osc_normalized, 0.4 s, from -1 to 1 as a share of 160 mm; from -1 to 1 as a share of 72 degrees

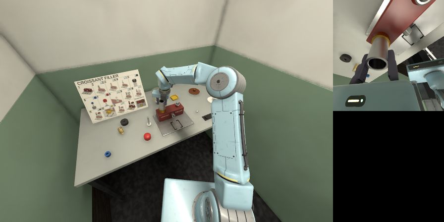R 577 249 156, 0 0 -100, -13 -99 0, 41. Base. Head 5 45. Camera 21 191 646, 70 6 -71, 8 -100 0

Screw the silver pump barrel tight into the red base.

[-0.069, 0.039, -0.001, -0.002, 0.000, -0.496, 0.13, 0.000, 0.000, 0.000, 0.000, 0.000]
